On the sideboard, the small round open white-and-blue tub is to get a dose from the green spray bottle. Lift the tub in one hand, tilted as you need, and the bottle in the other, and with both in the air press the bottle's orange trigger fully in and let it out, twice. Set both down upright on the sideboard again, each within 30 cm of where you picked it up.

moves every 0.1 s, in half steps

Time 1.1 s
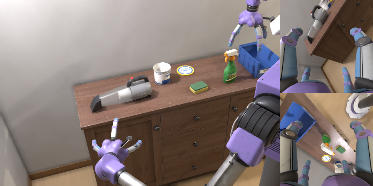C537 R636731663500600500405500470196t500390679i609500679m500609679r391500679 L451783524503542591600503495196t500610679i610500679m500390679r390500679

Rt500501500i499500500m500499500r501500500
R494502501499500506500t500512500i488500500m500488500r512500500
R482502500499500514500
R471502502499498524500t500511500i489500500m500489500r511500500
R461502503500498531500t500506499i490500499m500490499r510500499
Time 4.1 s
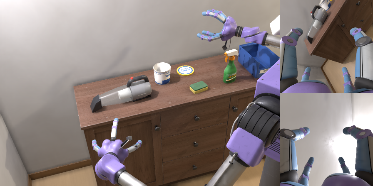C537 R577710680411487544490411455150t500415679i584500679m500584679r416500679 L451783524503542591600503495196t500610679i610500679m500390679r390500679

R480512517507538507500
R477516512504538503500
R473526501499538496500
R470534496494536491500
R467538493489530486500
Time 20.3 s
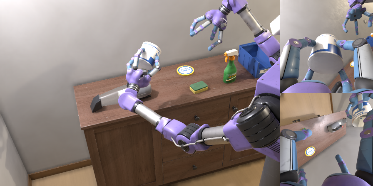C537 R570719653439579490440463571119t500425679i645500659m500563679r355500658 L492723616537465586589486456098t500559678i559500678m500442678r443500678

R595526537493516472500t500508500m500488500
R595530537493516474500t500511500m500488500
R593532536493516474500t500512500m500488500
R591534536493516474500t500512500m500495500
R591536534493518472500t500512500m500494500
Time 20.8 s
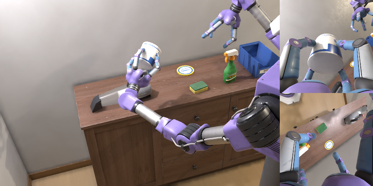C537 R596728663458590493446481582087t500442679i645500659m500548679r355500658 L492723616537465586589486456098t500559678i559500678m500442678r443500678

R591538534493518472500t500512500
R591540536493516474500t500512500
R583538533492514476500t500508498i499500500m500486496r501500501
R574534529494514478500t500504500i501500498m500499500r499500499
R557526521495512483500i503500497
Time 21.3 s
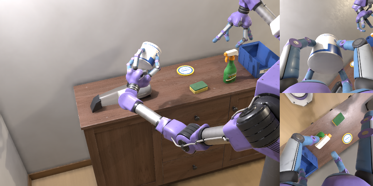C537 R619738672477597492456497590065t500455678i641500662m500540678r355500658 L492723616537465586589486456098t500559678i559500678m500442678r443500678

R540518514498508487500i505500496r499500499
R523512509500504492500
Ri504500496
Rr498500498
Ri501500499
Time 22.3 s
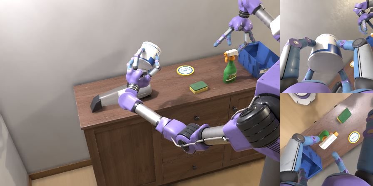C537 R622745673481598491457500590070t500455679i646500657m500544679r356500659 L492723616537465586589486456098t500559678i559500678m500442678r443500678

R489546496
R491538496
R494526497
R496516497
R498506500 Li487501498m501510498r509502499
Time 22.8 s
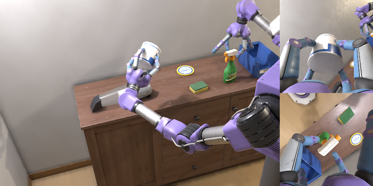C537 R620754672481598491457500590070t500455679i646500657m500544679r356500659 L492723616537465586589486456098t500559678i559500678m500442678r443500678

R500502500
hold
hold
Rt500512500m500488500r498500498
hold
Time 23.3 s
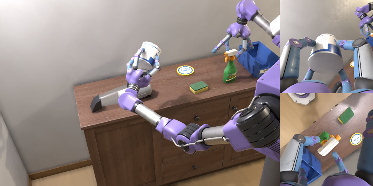C537 R619754672481598491457500590060t500461679i646500657m500540679r356500660 L492723616537465586589486456098t500559678i559500678m500442678r443500678

Rt500513500m500487500
Rt500513500m500487500
Rt500512500m500487500
Rt500513500m500487500
Rt500503499i499500501m500495498
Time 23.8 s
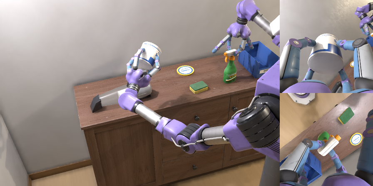C537 R619754672481598491457500590022t500480679i646500657m500522680r357500660 L492723616537465586589486456098t500559678i559500678m500442678r443500678

Rt500509496i495500504m500487494r500500499
Rt500513492i493500506m500480488r503500503
Rt500518490i492500506m500475485r507500505
Ri492500506r507500506
Ri492500506m500476485r508500506
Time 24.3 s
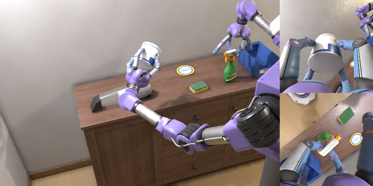C537 R619755672481598491457500590018t500482678i637500665m500520678r365500666 L492723616537465586589486456098t500559678i559500678m500442678r443500678

Ri492500505r508500505
Ri492500505r508500505
Ri492500505
Ri492500505r507500504
Ri492500505r507500504
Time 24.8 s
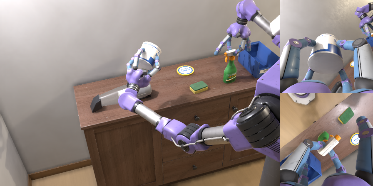C537 R619755672481598491457500590018t500482678i626500672m500519678r374500672 L492723616537465586589486456098t500559678i559500678m500442678r443500678

R500494500i491500504
R500484500
R500476500500502500500i494500502r503500501
R500474500500506500500
R500474498500512500500
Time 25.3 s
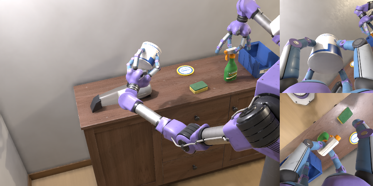C537 R619751672481598492460500592018t500482678i616500676m499519678r381500676 L492723616537465586589486456098t500559678i559500678m500442678r443500678

R501476496500520500500m501476485r503500501
R501484496500526500500
R502494498500530502500 Li487502497r509501498
R502500498500528502500
R501504496500524500500
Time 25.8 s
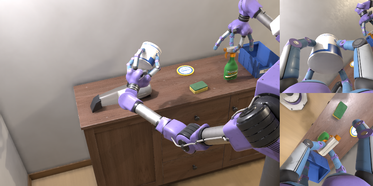C537 R620749671479598496483500599018t500482678i616500676m499519678r384500677 L492723616537465586589486456098t500559678i559500678m500442678r443500678

R500508498500518500500
R500514498500512500500
R502516498500508500500
R500514500
R500512500
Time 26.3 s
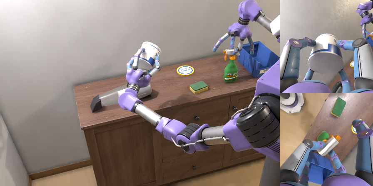C537 R620753671479598498492500600018t500482678i616500676m499519678r384500677 L492723616537465586589486456098t500559678i559500678m500442678r443500678

R500508500
R500502500
hold
hold
R500500498t500512493m501481489
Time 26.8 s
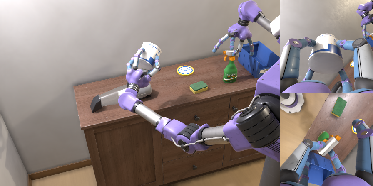C537 R620754671479598498492500600018t500482678i616500676m499519678r384500677 L492723616537465586589486456098t500559678i559500678m500442678r443500678

Rt500504498m500493497
Rt500499500m500501500
Rt500497500m500503500
Rt500495500m500505500
Rt500490500i513500493m500509500r486500492
Ri517500491m501510500r483500491
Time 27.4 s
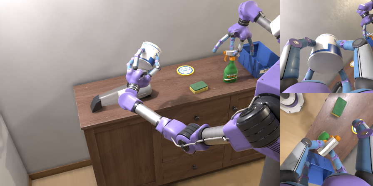C537 R620754671479598498492500600027t500477678i616500676m499524678r383500677 L492723616537465586589486456098t500559678i559500678m500442678r443500678

Rt500495500i522500487m501506500r483500490
R500498500t500495500m501506500r485500490
R504484501t500484501i511500493m500515501r487500490
R506466501t500482501i508500494m500517501r489500492
R506454499502496498500i506500495
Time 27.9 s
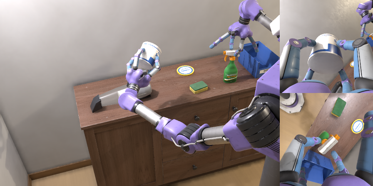C537 R620751671479598498492500600064t500458679i643500661m500541679r357500660 L492723616537465586589486456098t500559678i559500678m500442678r443500678

R507452497507490495500i503500497r497500497
R503456493511484494500r499500499
R500462490514478491500i503500497
R494470487516474489500i503500497
R491474486519472487500
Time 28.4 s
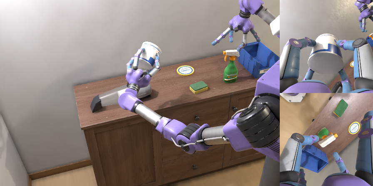C537 R621740669485599507475490596076t500452679i641500662m500548679r354500657 L492723616537465586589486456098t500559678i559500678m500442678r443500678

R492476486521472486500i503500497
R492480486521472488500i503500497
R492484486519470487500i503500497
R493488484519470487500i503500497
R492490486521472488500
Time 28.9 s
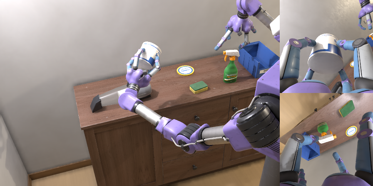C537 R619735666492597521450478584077t500452679i638500664m500548679r354500657 L492723616537465586589486456098t500559678i559500678m500442678r443500678

R495494485521472488500
R493500484519472487500i506500495
R493504484519472487500i506500495
R492508486519470487500
R494510487521470488500i505500496
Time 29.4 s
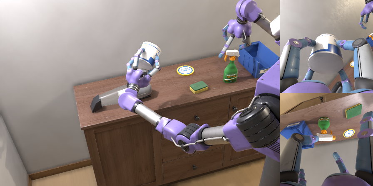C537 R617734662496592539425471560077t500452679i639500664m500548679r354500657 L492723616537465586589486456098t500559678i559500678m500442678r443500678

R492516486521472488500i505500496
R493520484521472488500i505500496
R493526484519470487500i504500496
R495528485519470487500i503500497
R494530487520472490500
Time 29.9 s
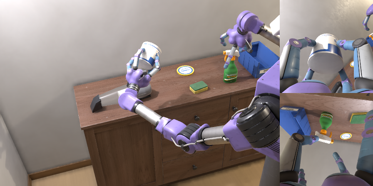C537 R616739659494584553410472534077t500452679i644500659m500548679r354500657 L492723616537465586589486456098t500559678i559500678m500442678r443500678

R492534486520472490500
R493538484521470488500
R493540484519470487500
R494536487516474491500
R496532491514478492500
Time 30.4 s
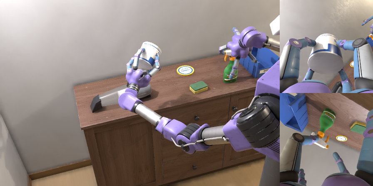C537 R614749656486573567402480502077t500452679i646500658m500548679r354500657 L492723616537465586589486456098t500559678i559500678m500442678r443500678

R495524493511484494500
R497514495507490497500
R498506498502494498500
hold
hold
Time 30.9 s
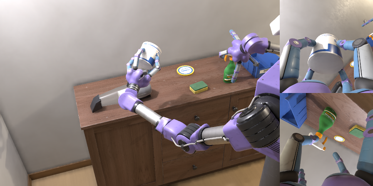C537 R613753655482570570402484491077t500452679i646500658m500548679r354500657 L492723616537465586589486456098t500559678i559500678m500442678r443500678

hold
R509508508
R515516515
R520522522
R519522526
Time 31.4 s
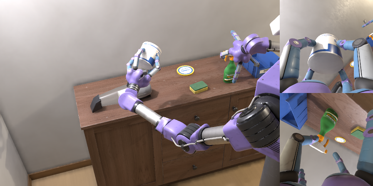C537 R615755657483570570402484492077t500452679i646500658m500548679r354500657 L492723616537465586589486456098t500559678i559500678m500442678r443500678

R515522527500498502500
R509524528
R499528528
R494532529
R492530529
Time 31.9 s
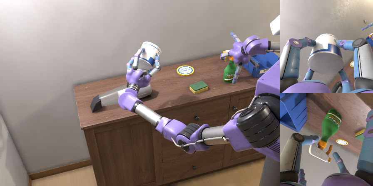C537 R617763666481570569402483491077t500452679i646500658m500548679r354500657 L492723616537465586589486456098t500559678i559500678m500442678r443500678

R493524523
R495516515
R497508507
R497504504
R500502502
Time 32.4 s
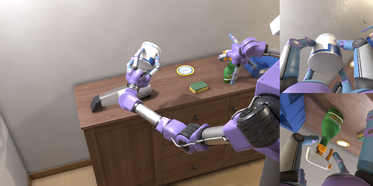C537 R616767669481570569402483491077t500452679i646500658m500548679r354500657 L492723616537465586589486456098t500559678i559500678m500442678r443500678

hold
hold
Rt500513500m500487500
hold
Rt500513499m500486499
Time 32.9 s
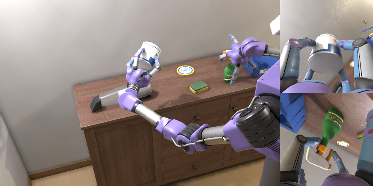C537 R616767670481570569402483491060t500461680i646500658m500540680r354500657 L492723616537465586589486456098t500559678i559500678m500442678r443500678

Rt500502499m500497499
Rt500504497i497500503m500494496r503500503
Rt500507496i492500506m500490495r507500506
Rt500507497
Rt500507498i492500506r508500506 Li487503497m500509498
Ri492500506m499490497r508500506
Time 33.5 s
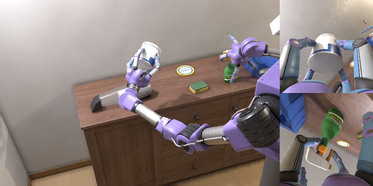C537 R616767670482570569402483491056t500463678i638500664m501538679r361500663 L492723616537465586589486456098t500559678i559500678m500442678r443500678

Ri492500505r508500506
Ri492500505r508500505
Ri492500505r508500505
R500490498i492500505r508500505 L508502502500502502500
R500476498i492500505r508500505 L519504506497506504500
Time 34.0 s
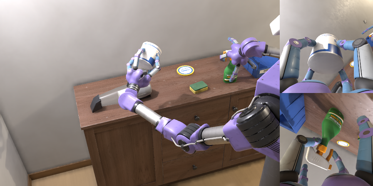C537 R616766669482570569402483491056t500463679i626500672m501538679r373500671 L492723616538465586588486455098t500560678i559501678m500442678r443500678

R500462500i491500504r508500504 L531506510495510503500
R500452500i493500504 L540508512495514505500
R496442497500498498500 L546510513495516507500
R489440496500494498500i497500501r504500502 L550510514495516507500
R477442491500492500500 L554510515492518509500
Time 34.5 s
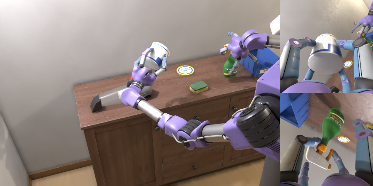C537 R615756669481570569402483490056t500462679i617500677m501538679r381500676 L502726619548470582584488447098t500560678i559501678m500442678r443500678

R468448486500488500500 L554512515492518509500
R457456481500482500500 L552512514492518509500
R444466475500478500500 L554512515492518509500
R430476470500474500500 L554510517493520507500
R423486467502470500500m497491497 L552512514492518509500
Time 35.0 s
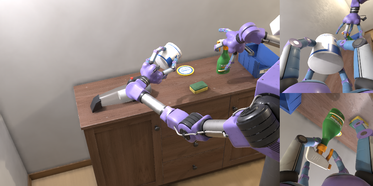C537 R602744663469570564405483472056t500462679i615500677m501538679r384500677 L519730623565480574574490433098t500560678i559501678m500442678r443500678

R423492469502470500500 L552510514492518509500
R428494470502472500500 L554512515492518509500
R436494473502476500500 L548510515493516507500
R449494478500482502500 L542508512495514507500
R463496483500486502500 L531506508495512505500
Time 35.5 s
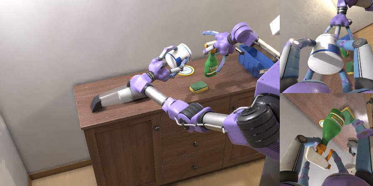C537 R584743656455570556414484451056t500462679i615500677m500538679r384500677 L532732627575489565564490424098t500560678i559501678m500442678r443500678

R476496489502490500500 L521504506497508504500
R487496493 L512502502
L506500501
hold
L500500500
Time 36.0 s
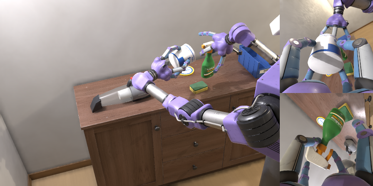C537 R579742654452570553417484447056t500462679i615500677m500538679r384500677 L536733628578491562561490421098t500560678i559501678m500442678r443500678

Lm502509499r509502498
Rt500514494i504500498m499483493r496500498
Rt500522489i505500498m499472486r495500497
Rt500525487i503500499m499468483r497500498
Rt500523488i500500501m499471485r501500500
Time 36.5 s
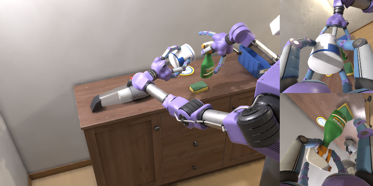C537 R579742654452569553417483447043t500468677i619500675m500530676r381500675 L536734628578491562561490421098t500560678i559501678m500442678r443501678

Ri497500502m499476488r503500501
Rt500520490
Ri497500501r502500501
Rt500514493m499483492r502500501
Rt500509496i498500501m499489496
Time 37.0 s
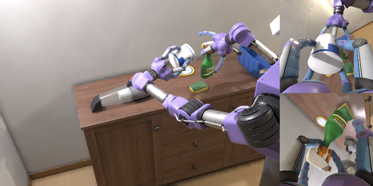C537 R579742654452569553417484447040t500470677i616500677m500529676r384500676 L536733628578491562561490421098t500560678i559501678m500442678r443501678

Rt500507497m499493498
Rt500505498m499496499
Rt500504498m499496498
Rt500505498m499495498
Rt500505498i501500499m499494498r499500500
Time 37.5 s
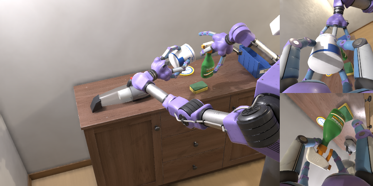C537 R579743654452569553417483447052t500465679i615500678m500537679r384500677 L536734628578491562561490421098t500560678i559501678m500442678r443501678

Rt500505498i503500498m498494498r497500499
Ri506500497r495500498
Ri507500497m498493497r494500497
Rt500506498i507500497r494500497
Ri506500497r494500497
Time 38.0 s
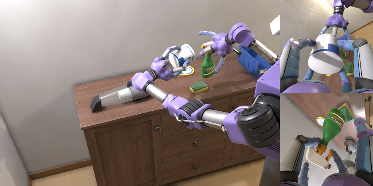C537 R579742654452570553417483447056t500463679i622500674m500539680r378500674 L536734628578491562561490421098t500560678i559501678m500442678r443501678

Ri505500497m498493498r495500497
Rt500506498i505500497r495500497
hold
Rt500511495i504500498m498485494r496500498
Rt500519491i501500499m499474487r499500499
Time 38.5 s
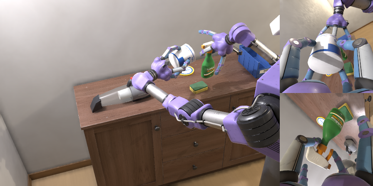C537 R579742654452570553417483447056t500463679i628500671m500539680r372500671 L536733628578491562561490421098t500560678i559501678m500442678r443501678

Rt500526486i496500502m499464480r504500502
Ri494500504m499468483r508500504
Rt500521489i491500505m498475487r508500504
Ri492500504r507500504
Ri496500502r506500503
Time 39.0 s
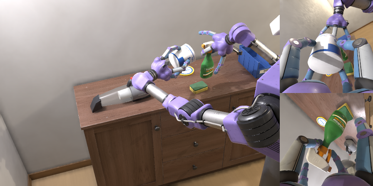C537 R579742654452569553417484447040t500470676i620500675m500529676r379500674 L536733628578491562561490421098t500560678i559501678m500442678r443501678

Rt500514493i496500502m499482492r505500503 Li487502498m500509498
Rt500510496i496500502m499488496r504500502
Rt500507497m499492497
Rt500505498m499495498
Rt500505498i499500500m498496498
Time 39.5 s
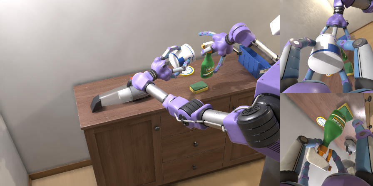C537 R579743654452569553417484447046t500468678i616500677m500533678r384500677 L536733628578491562561490421098t500560678i559501678m500443678r443501678

Rt500505498m498495498
Rt500505498i501500499m498494498r499500500
Rt500505498i503500498m498493498r497500499
Rt500505498i506500497m498493498r495500498
Ri507500497r494500497
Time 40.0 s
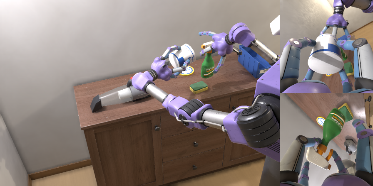C537 R579742654452570553417483447054t500464679i616500676m500538680r383500677 L536733628578491562561490421098t500560678i559501678m500443678r443501678

Ri507500497m498493497r494500496
Rt500506498i506500497r494500496
Ri505500497r495500497
Rt500505498i504500498r495500498
Ri504500498r496500498
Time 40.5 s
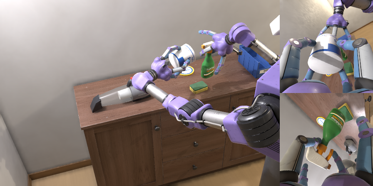C537 R579742654452570553417483447056t500463680i626500672m500539680r373500671 L536733628578491562561490421098t500560678i559501678m500443678r443501678

R511502504500504500500t500508497i501500500m498489496r499500500 L492498498500498500500t500493499i489502498m501507498r508502498
R530510512500510498500t500509496i495500503m498488495r505500503 L477496493502494498500i490502498r507501498
R550516518502518498500i493500504r507500504 L462492488505490495500t500494499m501506499r506501498
R559520520502522498500 L452490485505486493500t500493499i491502498m501505499
R566522525502524498500i495500503r505500503 L444488483508482491500r506501499
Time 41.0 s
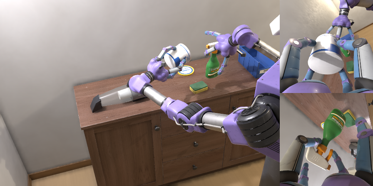C537 R589746658459569559411484457053t500464679i623500674m500537679r377500674 L529732626574488567566490425098t500560679i559501678m500443678r443501678

R575526531503528496500i495500502r505500502 L438488482508480491500
R579532532503530496500 L436488481508480491500i490502498r505501499
R576538529503530496500 L434486481510480490500
R566540525501526496500i498500501m498490497r502500501 L436486481510482490500
R555540521500520498500 L436486481510480490500
